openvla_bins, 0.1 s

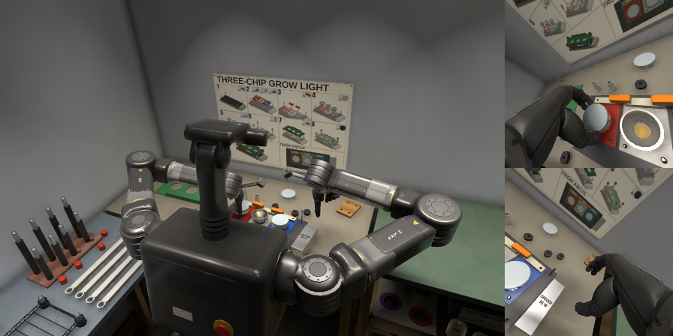R 229 125 1149, 7 84 54, 42 -52 75, 66, tips 15 6 124, 24 87 126, 6 87 126, -10 40 66, -21 39 60. L -49 135 1295, 9 77 64, 10 63 -77, 53, tips 15 -12 124, 24 -81 126, 6 -79 125, -10 -42 56, -22 -42 51. Base. Camera 896, -7 -84 -54

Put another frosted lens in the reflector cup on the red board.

128 128 128 128 128 128 175 128 128 128 128 128 128 128 128 128 128 128 128 128 128 128 128 129 129 128 128 128 101 128 128 128 128 128 128 128 128 128 128 128 128 128 128 128 128 128 128
